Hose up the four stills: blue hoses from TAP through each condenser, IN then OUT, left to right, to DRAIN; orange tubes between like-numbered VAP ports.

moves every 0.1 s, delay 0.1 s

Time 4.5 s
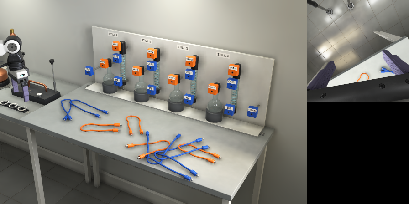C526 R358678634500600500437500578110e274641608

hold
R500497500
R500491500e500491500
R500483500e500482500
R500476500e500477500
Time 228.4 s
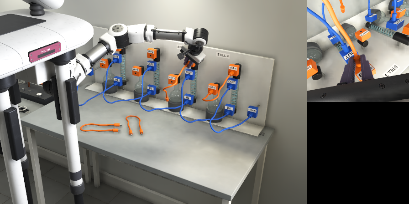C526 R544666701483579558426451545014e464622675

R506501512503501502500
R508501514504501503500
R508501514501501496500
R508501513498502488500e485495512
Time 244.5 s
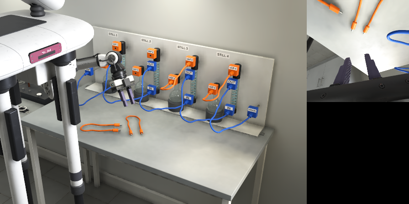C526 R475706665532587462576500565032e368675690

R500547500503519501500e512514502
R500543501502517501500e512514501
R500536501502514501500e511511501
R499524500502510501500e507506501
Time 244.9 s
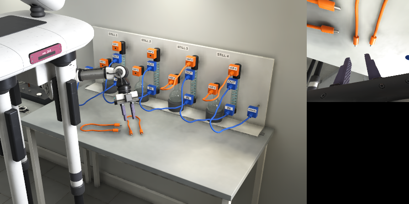C526 R475725665519589458591500542032e373682690

R499510500501505500500e503501501
hold
hold
hold
R501509499500499500500
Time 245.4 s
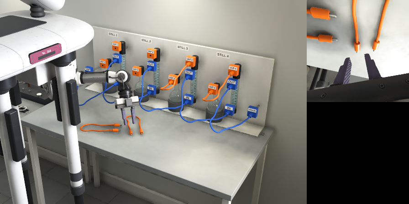C526 R474730665516589458593500536032e375684690

R502519498
R502523499500499500500
R501522500500499500500
R500519500500499500500
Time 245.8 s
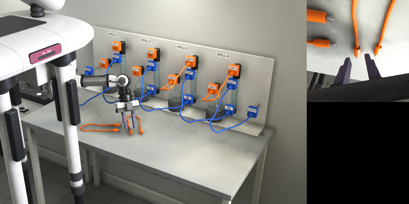C526 R475736665517589458593500537032e375687689

R500514499
R500507500
hold
R500502500500500500468
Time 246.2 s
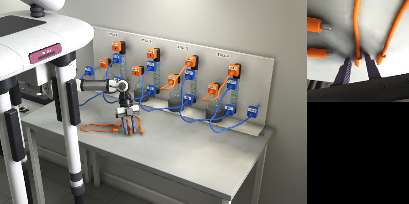C526 R475742665517589458593500537032e375690688

hold
hold
hold
hold
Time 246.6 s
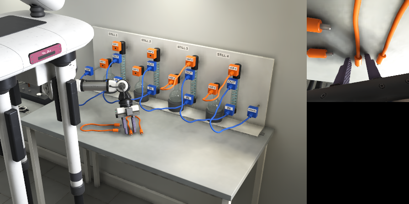C526 R475742665518589458593499537027e375690688

hold
hold
hold
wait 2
R499487500501498501500
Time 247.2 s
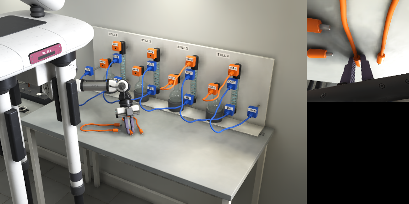C526 R475742665518589458593499537014e375690688

R499472501501496501500
R500460502503491500500e494480505
R500456503505486499500e491477504
R500459504506484500500e491478504
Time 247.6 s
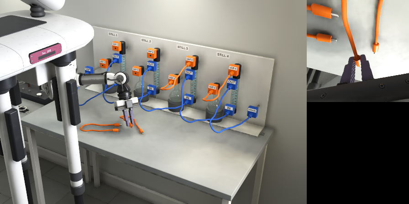C526 R475729665521591463588498547014e374685689

R500466504505483500500e493481503
R500471505505482501500
R500473505506482501500
R500473505506482501500
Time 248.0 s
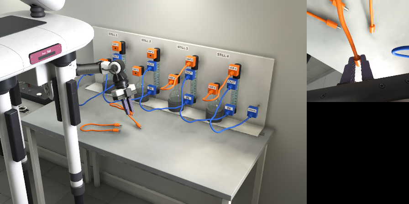C526 R475714667528593478573494568014e370676691

R500473505505482501500
R501474506505482501500
R501475507505482502500e507473506
R501475509505482502500e506472506
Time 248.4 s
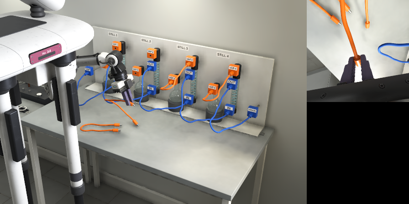C526 R475703670530595493552489584014e371667693

R502475509505482501500e508472505
R502475510504482500500e507475504
R502476511504482500500e507476503
R503477512504482500500e509474502
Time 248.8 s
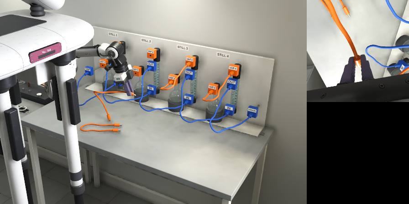C526 R476692674529595507528484595014e374655695

R503477512505482500500e510474502
R503477513505482500500e511474501
R504478514505482500500
R504479515505482500500
